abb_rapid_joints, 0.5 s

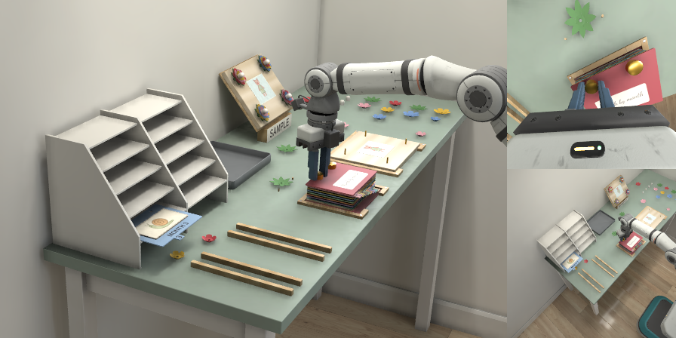R joints 11 45 58 0 77 -167, 728 -129 65, 0 0 -100, -42 -91 0, 24. Torso joints 352. Base. Camera 153 1552 823, 37 -84 -39, -91 -41 3
MoveAbsJ [11.0,45.4,57.7,0.3,77.0,-166.5], vmax, fine, tool0;
g_MoveTo 23.7;
Set_torso [352.2];
Set_base [0.0,0.0,0.0];

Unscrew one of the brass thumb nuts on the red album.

MoveAbsJ [11.0,45.4,57.7,0.2,77.0,-166.4], vmax, fine, tool0;
g_MoveTo 39.0;
